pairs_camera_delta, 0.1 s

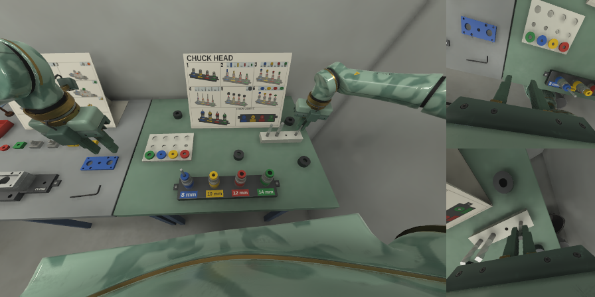R 319 -88 614, 0 55 83, 98 16 -11, 9. L -312 -1 390, 0 55 84, 100 -5 3, 37. Base. Camera 543, 0 -55 -84

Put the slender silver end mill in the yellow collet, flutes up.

R: position x=+0 y=-3 z=-4 rotation rx=+0.2 ry=+0.2 rz=-0.1 grip=-9 | base forward=+0 left=+0 turn_left=+0.0
